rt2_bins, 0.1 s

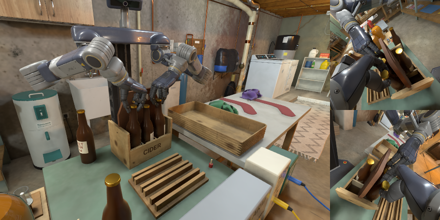R 479 -144 240, -10 2 -100, -18 98 4, 20, tips 14 27 124, 25 61 125, 6 63 126, -10 43 56, -22 42 51. L 457 -20 239, -9 -5 -99, -19 98 -3, 20, tips 15 -28 124, 24 -63 125, 6 -62 125, -10 -43 56, -22 -42 51. Base. Camera 1034 -359 463, -78 51 -36, 53 85 3

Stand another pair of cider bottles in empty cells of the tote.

0 128 129 124 128 128 128 242 128 128 128 128 128 128 128 128 128 128 128 128 128 128 128 128 128 124 128 128 128 242 128 128 128 128 128 128 128 128 128 128 128 128 128 128 128 128 128 128
